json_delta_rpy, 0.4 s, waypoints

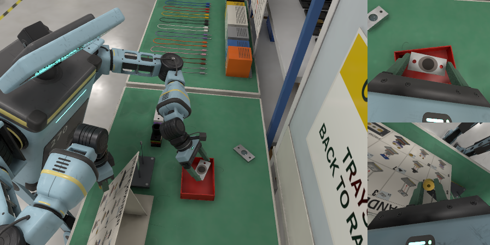R 329 -154 226, 0 0 -100, -81 59 0, 27. L 582 118 81, 61 -4 -79, -7 -100 0, 91. Base. Camera 710 -589 1041, -20 68 -71, 94 32 4

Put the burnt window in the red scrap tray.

{"right": {"position": {"x": 0.2, "y": 0.4, "z": 0.2}, "rotation": {"roll": 0.0, "pitch": 0.0, "yaw": -0.1}, "grip": 0.19}, "left": {"position": {"x": 0.9, "y": -1.5, "z": -49.5}, "rotation": {"roll": -0.1, "pitch": -0.1, "yaw": 0.0}, "grip": 0.73}, "base": {"forward": -0.1, "left": 0.0, "turn_left": 0.0}}
